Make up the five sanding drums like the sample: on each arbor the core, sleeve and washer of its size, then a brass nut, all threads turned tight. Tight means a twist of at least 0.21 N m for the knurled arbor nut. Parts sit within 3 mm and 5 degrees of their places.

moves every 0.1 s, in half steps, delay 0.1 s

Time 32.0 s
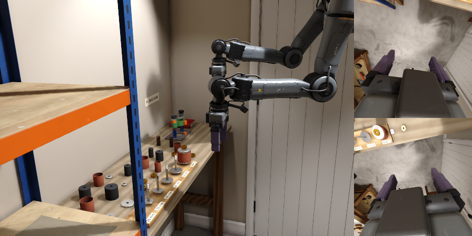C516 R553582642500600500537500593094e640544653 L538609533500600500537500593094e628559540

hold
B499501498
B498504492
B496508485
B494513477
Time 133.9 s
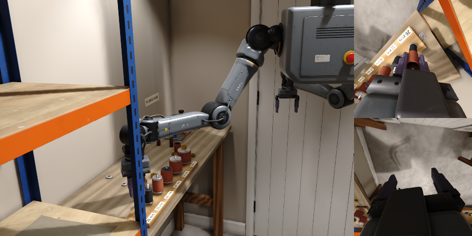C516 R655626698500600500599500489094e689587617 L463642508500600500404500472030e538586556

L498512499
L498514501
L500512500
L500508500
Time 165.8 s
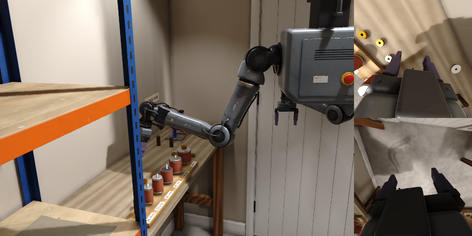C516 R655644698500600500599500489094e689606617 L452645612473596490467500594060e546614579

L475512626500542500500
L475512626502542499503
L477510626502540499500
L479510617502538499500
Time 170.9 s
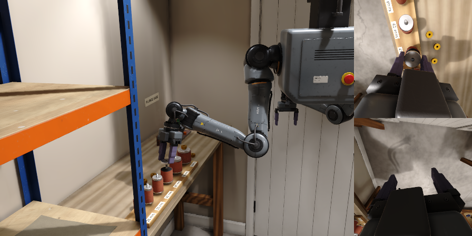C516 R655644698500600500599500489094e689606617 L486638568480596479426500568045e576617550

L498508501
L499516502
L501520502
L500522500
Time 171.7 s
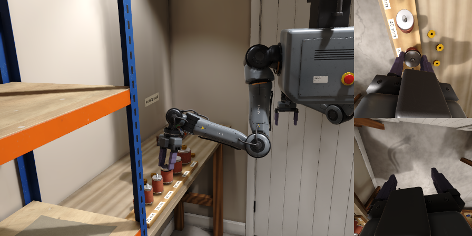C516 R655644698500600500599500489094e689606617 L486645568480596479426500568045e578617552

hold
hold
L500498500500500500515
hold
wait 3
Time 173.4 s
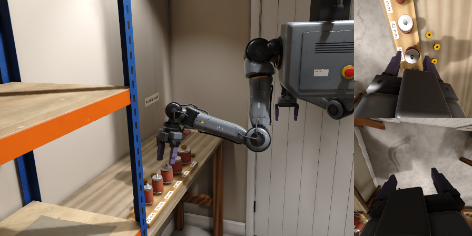C516 R655636698500600500599500489094e689598617 L486637568480596479426500568060e578610551

R500462500e500460500 L500462500e500460500
R500462500e500460500 L500462500e500460500
R500462500e500460500 L500460500e500460500
R500462500e500460500 L500460500e500460500
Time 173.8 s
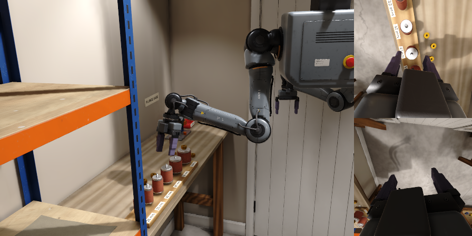C516 R655626698500600500599500489094e689589617 L486627568480596479426500568060e578601551

R500462500e500460500 L500462500e501460502
R500460500e500460500 L500460500e500460500
R500458500e500460500 L500460500e500460500
R500460500e500460500 L500462500e500460500
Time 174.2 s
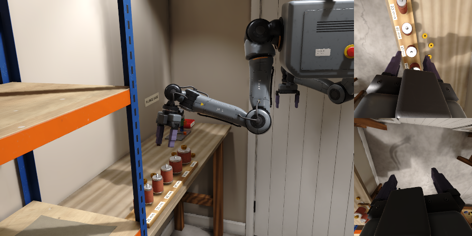C516 R655618698500600500599500489094e689580617 L486618568480596479426500568060e578592551

R500462500e500460500 L500462500e500460500
R500464500e499460498 L500464500e502460501
R500472500e497462497 L500472500e505460503
R500484500e499476498 L500484500e504474501
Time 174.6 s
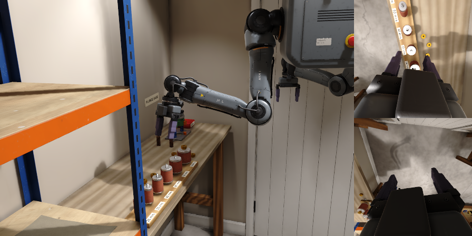C516 R655609698500600500599500489094e689571617 L486610568480596479426500568060e578583552

hold
hold
hold
L500498500
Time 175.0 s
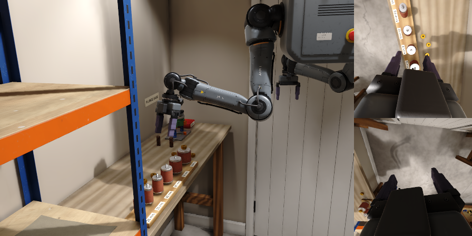C516 R655607698500600500599500489094e689568617 L486608568480596479426500568060e579580552

hold
L498510507501504498500
L489534520505512495500
L480562532508522492495
L470586545510532489500
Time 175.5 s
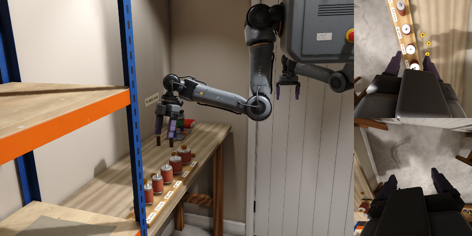C516 R655607698500600500599500489094e689568617 L485611570481596481429500571060e578581555

L467602554511538487491
L465608557510540485500
L465608557508540483495
L467604554508538483500
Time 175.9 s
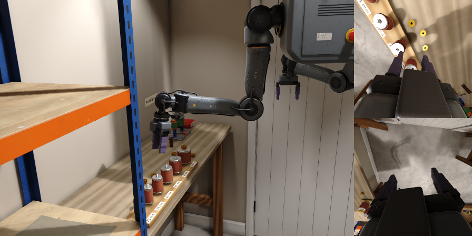C516 R655607698500600500599500489094e689568617 L478633581488599493451500587051e574584574

L471592547507534486500
L479568537505526488500
L487542522502516493500
L494516508
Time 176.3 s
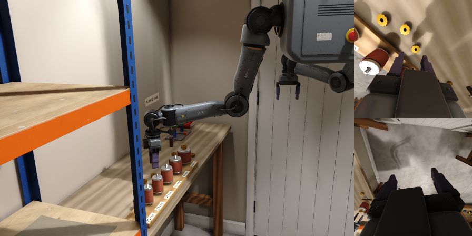C516 R655607698500600500599500489094e689568617 L472653591499600500474500597047e561582584

L500504500500502500500
hold
hold
hold
hold
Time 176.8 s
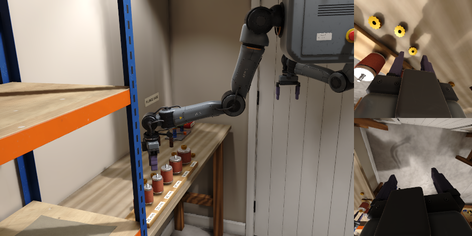C516 R655607698500600500599500489094e689568617 L471655592500600500478500597047e559582585

L498500499
hold
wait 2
L500526500
L500552500
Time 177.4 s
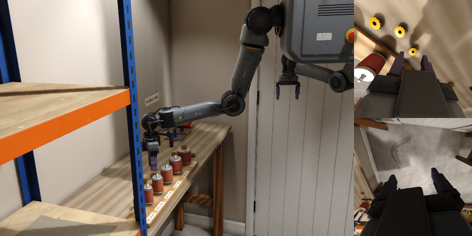C516 R655607698500600500599500489094e689568617 L471655592500600500477500597047e559582585

L502552499
L500540500
L500522500
L500506500
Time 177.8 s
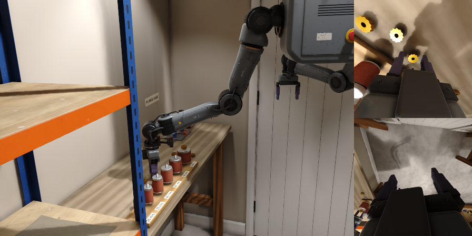C516 R655607698500600500599500489094e689568617 L471666592500600500477500597047e556581585

hold
L500500500500500500467
hold
hold
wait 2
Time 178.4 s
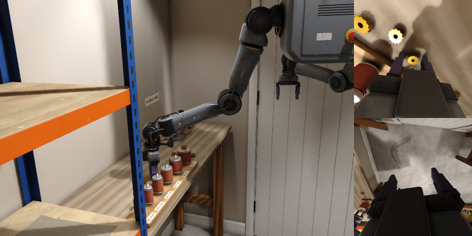C516 R655607698500600500599500489094e689568617 L471667592500600500477500597035e555580585

hold
hold
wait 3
L500480500500494500500
L500460500500480500500
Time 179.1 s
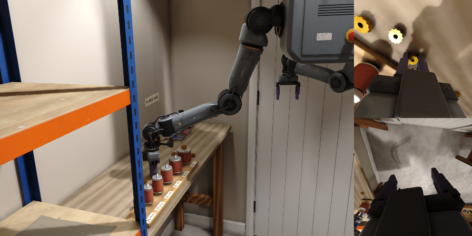C516 R655607698500600500599500489094e689568617 L471667592500600500477500597027e555580585

L499458498500448500500
L503462497500416500500
L508466490500402500500
L510470483500400500500
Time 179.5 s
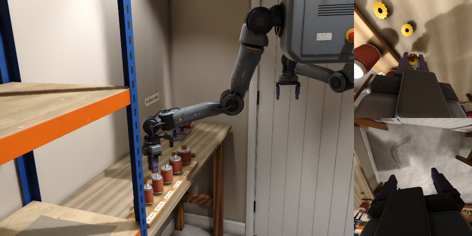C516 R655607698500600500599500489094e689568617 L471658592500600500442500581027e558581588

L513470480499400498500
L514472482498402499500
L513472480498402499500
L513472478500400500500
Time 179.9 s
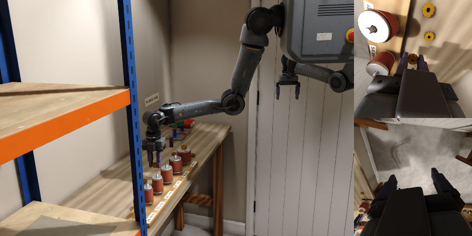C516 R655607698500600500599500489094e689568617 L474651588500600500402500517027e560581589

L513472478500400500500
L513470480499402498500e492500477
L513470480499402498500e495500466
L513472478498400501500e503502458
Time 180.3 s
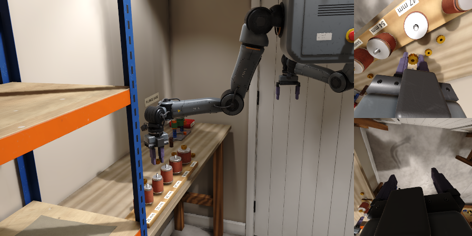C516 R655607698500600500599500489094e689568617 L477645583500600500417500444027e558581587

L515476478500400500500e513504453
L519478477499400498500e516506452
L520482472499400498500e518502460
L519488470500400500500e517502471
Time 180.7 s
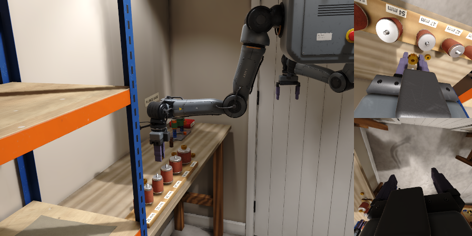C516 R655607698500600500599500489094e689568617 L480639578500600500480500402027e561582577

L521494470500400500500e516502475
L521498470500402500500e515502479
L518502473500416500500e511502487
L513506480500434500500e509502494
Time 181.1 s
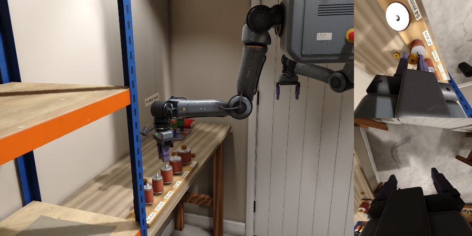C516 R655607698500600500599500489094e689568617 L485638571500600500561500420027e565583571

L508504490500462500500e504502499
Le502500499
hold
L500500500
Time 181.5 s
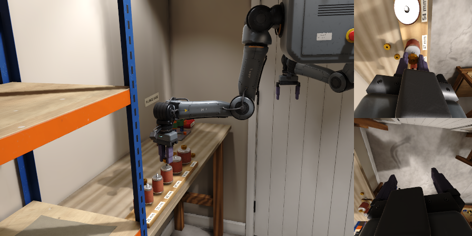C516 R655607698500600500599500489094e689568617 L487638569500600500578500437027e566583571

L499502498
L499508498
L498516501
L498520501
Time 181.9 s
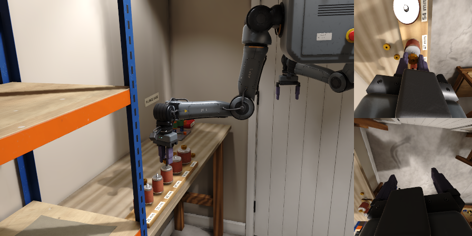C516 R655607698500600500599500489094e689568617 L487640568500600500577500437027e566583574

L501520502
L500514500
hold
hold
